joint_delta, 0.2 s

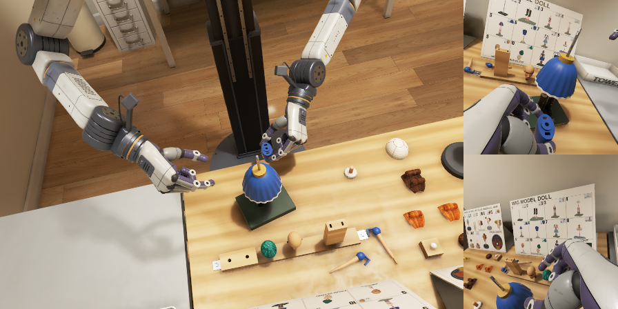R joints -1 48 -24 111 80 -32 24, 455 -142 243, -7 82 -57, 100 9 0, 29, tips 15 16 124, 15 77 125, 6 44 74, -10 40 66, -21 40 59. L joints -20 24 -38 105 -19 -15 92, 343 10 97, 17 -78 -60, -98 -20 0, 23, tips 15 -19 124, 15 -71 126, 7 -44 63, -10 -42 56, -22 -41 51. Torso joints 866. Base. Camera 855 -56 861, -57 -3 -82, 16 97 -15

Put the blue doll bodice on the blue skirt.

R499501501500504501496499t500500500i500500500m500500499r500500500l500500500 L653632357551617467517485t501489498i501511498r500498499l501501501 B500500500
